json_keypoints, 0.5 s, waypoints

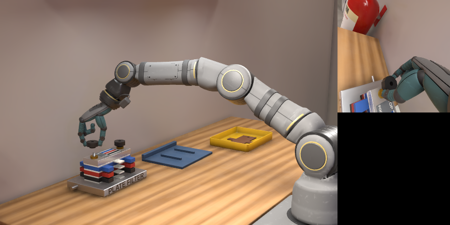R 674 107 941, 0 0 -100, 79 61 0, 17, tips 12 18 104, 12 58 105, 5 37 53. Base. Camera -305 1116 1337, 57 -80 -22, -81 -58 0
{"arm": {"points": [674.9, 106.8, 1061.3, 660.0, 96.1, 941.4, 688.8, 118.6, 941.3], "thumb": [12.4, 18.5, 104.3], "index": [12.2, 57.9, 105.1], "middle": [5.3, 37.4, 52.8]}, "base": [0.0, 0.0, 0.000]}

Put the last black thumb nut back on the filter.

{"arm": {"points": [681.6, 94.3, 1047.7, 673.0, 87.6, 927.7, 689.2, 101.3, 927.7], "thumb": [13.6, 32.1, 101.3], "index": [14.0, 45.8, 101.8], "middle": [5.3, 37.4, 52.7]}}
